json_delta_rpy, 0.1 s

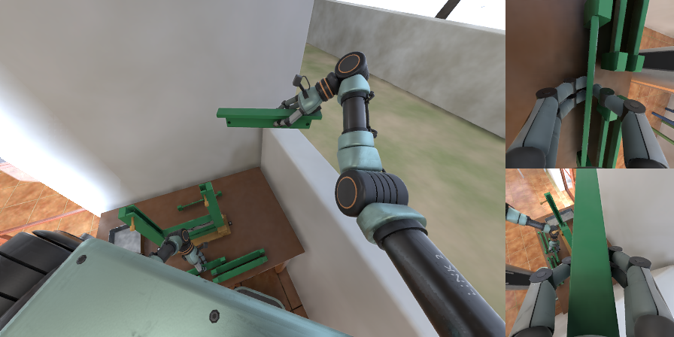R 619 88 648, -15 73 -66, 98 21 1, 14, tips 0 -15 145, 12 16 146, -12 16 146. L 214 308 14, -20 -41 -89, -70 -58 42, 2, tips 0 10 145, 12 -9 146, -12 -9 147. Base. Head 17 50. Camera 128 24 980, 61 19 -77, 29 -96 0

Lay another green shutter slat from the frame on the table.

{"right": {"grip": 0.00}, "left": {"grip": 0.04, "thumb": {"thumb_x": 0.0, "thumb_y": 1.2, "thumb_z": 0.1}, "index": {"index_x": 0.0, "index_y": -2.1, "index_z": 0.1}, "middle": {"middle_x": 0.0, "middle_y": -2.1, "middle_z": 0.1}}}
